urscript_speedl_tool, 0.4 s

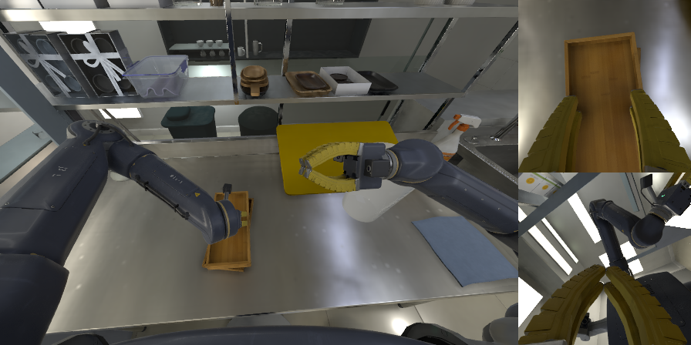R 89 247 251, -99 -6 -12, 2 81 -59, 0. L -104 580 322, -4 87 49, 100 0 7, 81. Camera 636, 0 72 69, 100 0 0

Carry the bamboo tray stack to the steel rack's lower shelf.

speedl(in_tool([0.161, 0.112, 0.072, 0.36, 0.26, 0.53]), a=5) # right
rq_move(254) # right
speedl(in_tool([0.069, -0.022, -0.045, -0.09, 0.05, -0.17]), a=5) # left
rq_move(133) # left
